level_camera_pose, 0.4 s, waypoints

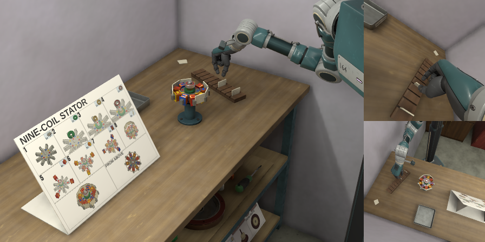R 140 970 1797, 0 100 -1, -67 1 74, 5, tips 15 33 125, 16 62 126, 7 44 74, -10 41 66, -22 39 59. Base. Camera 1858, -1 55 83, 100 1 0
R535743699500600499433501574005t500500500i500500500m500500500r500500500l500500500 B500500500

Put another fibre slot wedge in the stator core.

R537748703500600500440500580006i500501500m500500499
